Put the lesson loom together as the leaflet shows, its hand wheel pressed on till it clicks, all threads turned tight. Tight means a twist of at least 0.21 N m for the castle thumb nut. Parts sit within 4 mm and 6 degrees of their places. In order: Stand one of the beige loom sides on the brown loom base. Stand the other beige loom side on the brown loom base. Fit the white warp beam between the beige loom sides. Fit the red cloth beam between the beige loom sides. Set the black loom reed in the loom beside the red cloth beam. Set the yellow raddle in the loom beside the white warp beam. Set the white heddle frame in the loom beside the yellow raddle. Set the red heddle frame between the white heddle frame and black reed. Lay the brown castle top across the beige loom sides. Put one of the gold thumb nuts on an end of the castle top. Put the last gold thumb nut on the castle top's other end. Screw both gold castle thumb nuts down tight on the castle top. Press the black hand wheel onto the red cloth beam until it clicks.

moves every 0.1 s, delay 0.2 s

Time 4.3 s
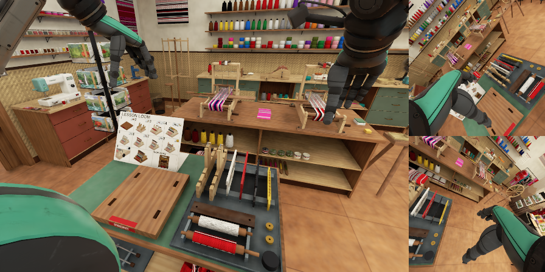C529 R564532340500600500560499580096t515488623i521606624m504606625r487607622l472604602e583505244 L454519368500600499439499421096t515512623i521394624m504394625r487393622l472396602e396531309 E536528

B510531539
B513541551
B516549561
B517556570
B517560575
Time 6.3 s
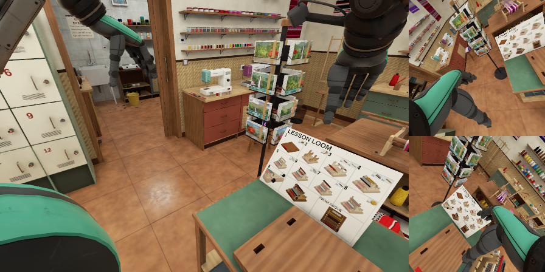C529 R564531340500600500560500580096t515488623i521606624m504606625r487607622l472604602e583505244 L454519368500600499439499421096t515512623i521394624m504394625r487393622l472396602e397531309 E536528

hold
hold
hold
hold
E494502
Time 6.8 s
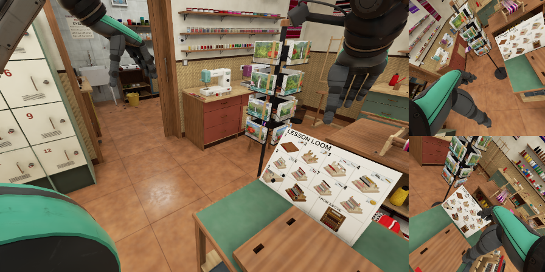C529 R564531340500600500560500580096t515488623i521606624m504606625r487607622l472604602e584505244 L454519368500600499439499421096t515512623i521394624m504394625r487393622l472396602e397531308 E536528

E473511
E441524
E406539
E377551
E360557
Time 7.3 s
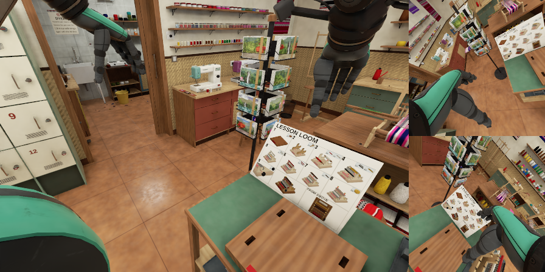C531 R554530346500600500553500585096t515488623i521606624m504606625r487607622l472604602e581504252 L442518364500600499446499416096t515512623i521394624m504394625r487393622l472396602e390530301 E531530

E358558
E371552
E399541
E436526
hold
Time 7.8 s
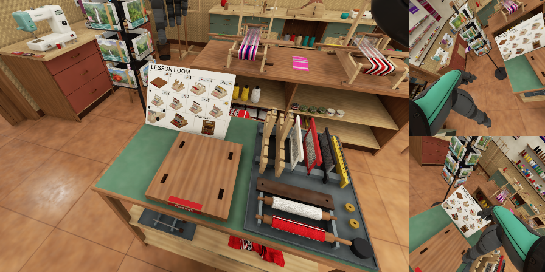C547 R466524360500600500488500599096t515488623i521606624m504606625r487607622l472604602e546498304 L367512305500600499511499401096t515512623i521394624m504394625r487393622l472396602e366524222 E493546

hold
hold
hold
hold
hold
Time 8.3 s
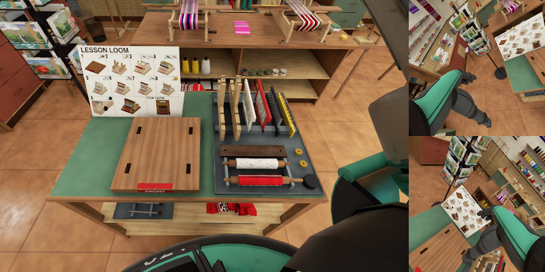C552 R438523352500600500466500594096t515488623i521606624m504606625r487607622l472604602e529497315 L354510276500600499532499405096t515512623i521394624m504394625r487393622l472396602e371522196 E480551

hold
Ri499500500m500495500r500499500
Ri497500500m500471496r500482501l500495503
Ri495500500m501447477r501452490l503467506
Ri495500500m502447460r502438461l507440489
Rm502469456r502456449l507443460
Rm501489471l502471455
Rr501498481l500495470
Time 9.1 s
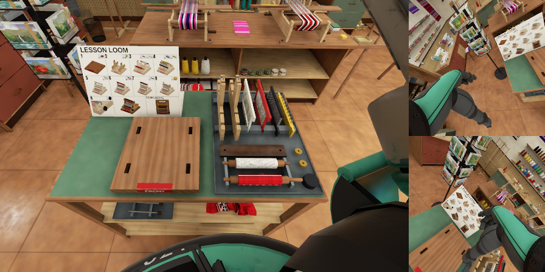C552 R438523352500600500466500594076t515488623i516605624m505554603r488557610l476569608e529497315 L354510276500600499532499405096t515512623i521394624m504394625r487393622l472396602e371522195 E480551

Rl501501489
Rm500500499r500500495l501500496
Rl501500498
Li501500500r500513502l500503502
Li502500500m501500500r501546492l502524507
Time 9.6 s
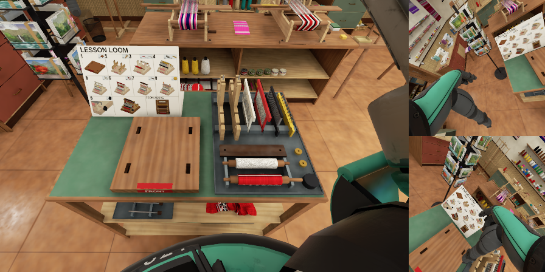C552 R438523352500600500466500594071t515488623i515605624m506543574r490540567l479539561e529497315 L354510276500600499532499405096t515512623i521394624m504394625r487393622l472396602e371522195 E480551

Li502500500m502500500r502561468l506556494
Lr502549450l507561465
Lr502521458l504538454
Ll501509465
Ll500500488
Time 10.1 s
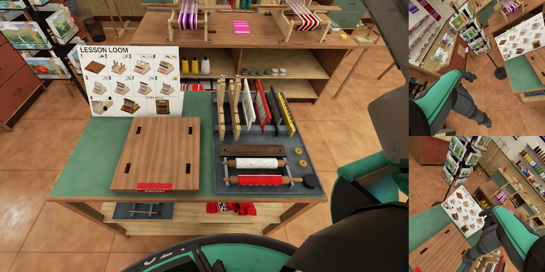C552 R438523352500600500466500594071t515488623i515605624m506543574r490540566l479539560e529497315 L354510276500600499532499405096t515512623i523394624m506394625r489456592l477452596e371522195 E480551

Lr500500495l501499495
L500500500r500500495
L499501500r500499497
L496505499500500499500r500500499
L492510498500501498500
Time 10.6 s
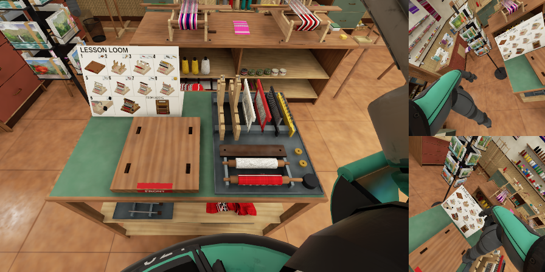C552 R438523352500600500466500594071t515488623i515605624m506543574r490540566l479539560e529497315 L354510276500600499532499405096t515512623i523394624m506394625r490460567l479461560e371522195 E480551

L489516497499502498500
L486521498499503498500
L484527498500504497500
Re500500500 L483533500500505495500e500521500
L484540502500506495500e500524502
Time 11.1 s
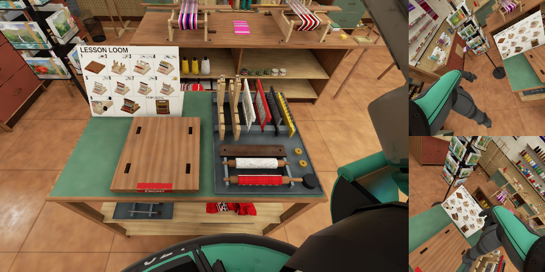C552 R438523352500600500466500594071t515488623i515605624m506543574r490540566l479539560e529497315 L350516275503600498530498405096t515512623i523394624m506394625r490460567l479461560e371526194 E480551

L486544507500508495500e500526506
L489551511500509495500e501530508
L494553517501512495500e501530512
L501557523501514495500e502531515
L508557529502516495500e503531520
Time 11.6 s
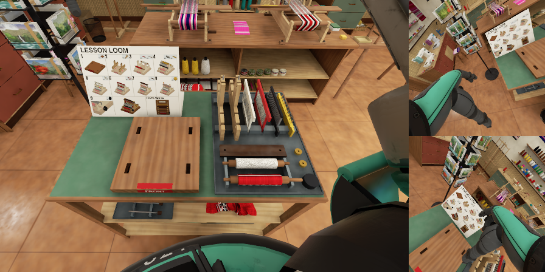C552 R438523352500600500466500594071t515488623i515605624m506543574r490540566l479539560e529497315 L342537277512599497518495402096t515512623i523394624m506394625r490460567l479461560e372538196 E480551

L515556536502517496500e504529523
L523553541503519497500e504526528
L530550545503520499500
L537545548504522500500
L541539550504522501500e506516537
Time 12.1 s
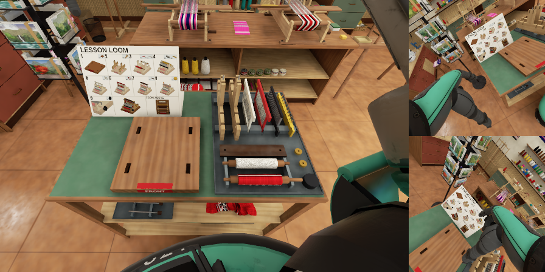C552 R438523352500600500466500594071t515488623i515605624m506543574r490540566l479539560e529497315 L347566292519598495489497401096t515512623i523394624m506394625r490460567l479461560e373552207 E480551

L544532549504522502500e507511535
L545526545505521504500e507508534
L545522541505521505500e507505532
L542517537505520505500e507501530
L539513532504518506500e507499528
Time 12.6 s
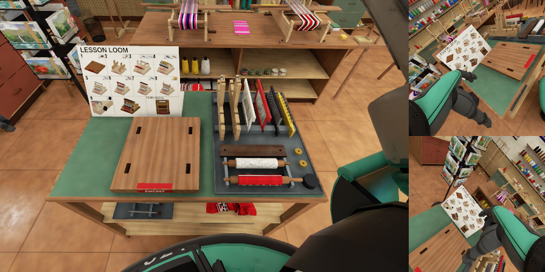C552 R438523352500600500466500594071t515488623i515605624m506543574r490540566l479539560e529497315 L368586316515599494451502413096t515512623i523394624m506394625r490460567l479461560e377560226 E480551

L534509527504515506500e507498524
L529508522503513505500e506498520
L522505517503510504500e504497516
L516503512502508503500e504498511
L510501507502505502500e502498506
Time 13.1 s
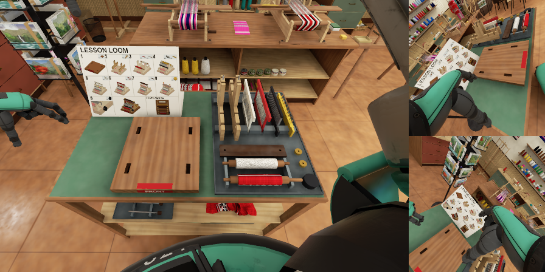C552 R438523352500600500466500594071t515488623i515605624m506543574r490540566l479539560e529497315 L387593332504600497427500432096t515512623i523394624m506394625r490460567l479461560e380560240 E480551

hold
hold
hold
hold
hold
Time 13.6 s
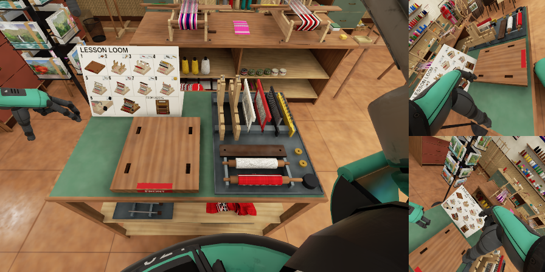C552 R438523352500600500466500594071t515488623i515605624m506543574r490540566l479539560e529497315 L391594336500600499422500438096t515512623i523394624m506394625r490460567l479461560e381559243 E480551

R500500499
R497502498498500502500
R493505495494501506500
R489507491489501510500e502507504
R485509487485502514500e504508505
R481508483480503517500e505512506
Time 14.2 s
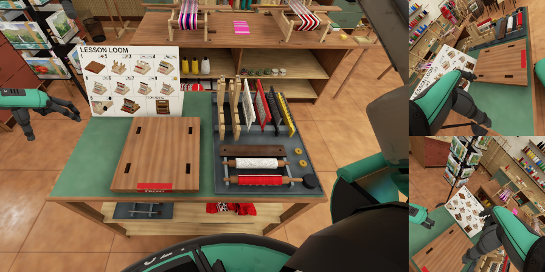C552 R436524351494600495467503594071t515488623i515605624m506543574r490540566l479539560e529498316 L391594336500600499422500438096t515512623i523394624m506394625r490460567l479461560e381559243 E480551

R478507480475505521500e505515508
R475503477470507524500e507516508
R474497476464509526500e507521509
R475488478458512528500e507524510
R477479483452515529500e511525509
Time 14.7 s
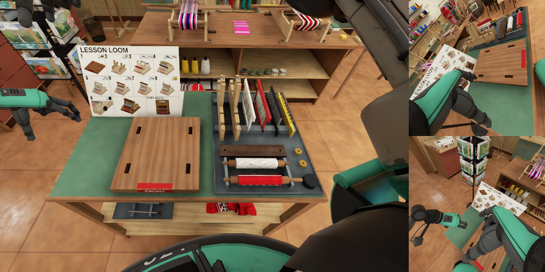C552 R423526339459581458469531590071t515488623i515605624m506543574r490540566l479539560e531504319 L391594336500600499422500438096t515512623i523394624m506394625r490460567l479461560e381559243 E480551

R481470491446517529500e510527509
R487464503440519528500e512532508
R495458520434520527500e513532507
R505459537429521526500e514534506
R515465556424521525500e516536504
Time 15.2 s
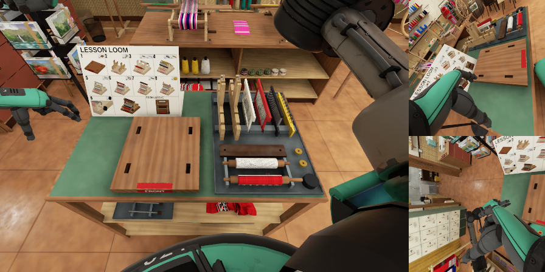C552 R411509334420496440461580546071t515488623i515605624m506543574r490540566l479539560e536517323 L391594336500600499422500438096t515512623i523394624m506394625r490460567l479461560e381559243 E480551

R526476572420520525500e517536502
R537495586417518525500e519538499
R547516594414517526500e520539497
R554538595413516527500e520537495
R559561589414515528500
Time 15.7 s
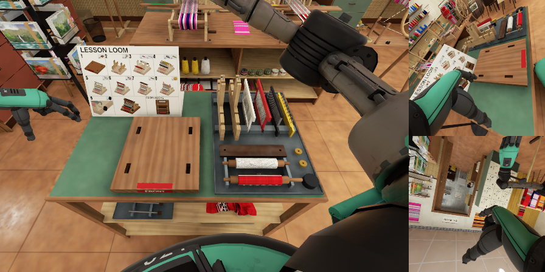C552 R424495372433433533426553457071t515488623i515605624m506543574r490540566l479539560e544534325 L391594336500600499422500438096t515512623i523394624m506394625r490460567l479461560e381559243 E480551

R561579577415515529500
R562594560416515530500
R560602541419516530500
R558602524424518528500
R557588511434521523500
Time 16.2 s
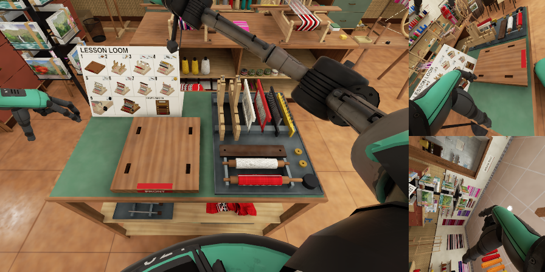C552 R456536413468522592418444485071t515488623i515605624m506543574r490540566l479539560e555551321 L391594336500600499422500438096t515512623i523394624m506394625r490460567l479461560e382559243 E480551

R555565503449523514500e518515490
R553545498461524507500e517508493
R550534494467523503500
R548529491471522502500
R545524489474522501500
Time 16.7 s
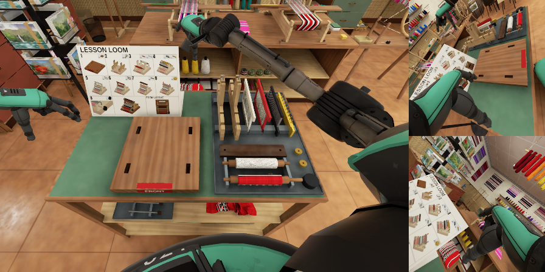C552 R484574415477585548451448570071t515488623i515605624m506543574r490540566l479539560e565560315 L391594336500600499422500438096t515512623i523394624m506394625r490460567l479461560e381559243 E480551

R542521487477521501500
R538517486480519501500
R532514486483516500500
R527510487486514500500e505502497
R523507489488512500500
